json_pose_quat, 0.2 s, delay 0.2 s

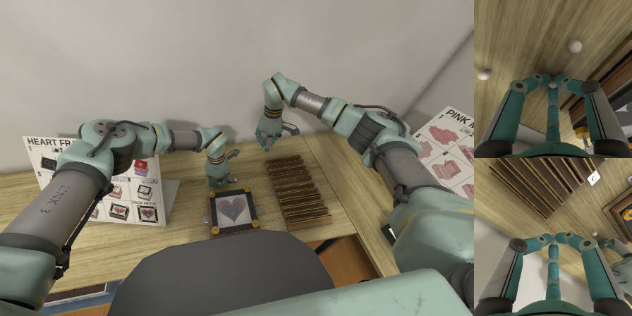R 591 -219 132, 0 0 -100, -25 97 0, 8, tips 0 -10 146, 11 6 146, -11 7 146. L 528 -19 16, 0 0 -100, -50 -87 0, 11, tips 0 13 146, 11 -6 147, -13 -7 146. Base. Camera 104 -15 668, 63 -11 -77, -17 -98 0
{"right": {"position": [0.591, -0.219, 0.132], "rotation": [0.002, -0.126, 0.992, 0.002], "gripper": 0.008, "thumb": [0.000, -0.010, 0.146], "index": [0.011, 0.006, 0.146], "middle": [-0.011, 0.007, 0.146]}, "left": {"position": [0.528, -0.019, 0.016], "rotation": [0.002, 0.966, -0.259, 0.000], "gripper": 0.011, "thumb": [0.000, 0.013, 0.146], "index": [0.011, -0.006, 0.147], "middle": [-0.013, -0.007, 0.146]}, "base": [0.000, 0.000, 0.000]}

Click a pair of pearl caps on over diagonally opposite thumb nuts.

{"right": {"position": [0.589, -0.217, 0.172], "rotation": [0.001, -0.143, 0.990, 0.002], "gripper": 0.000, "thumb": [0.000, -0.006, 0.144], "index": [0.003, 0.003, 0.142], "middle": [-0.004, 0.003, 0.142]}, "left": {"position": [0.516, -0.017, 0.053], "rotation": [-0.003, 0.959, -0.285, -0.001], "gripper": 0.000, "thumb": [0.000, 0.009, 0.144], "index": [0.005, -0.003, 0.144], "middle": [-0.007, -0.004, 0.143]}}
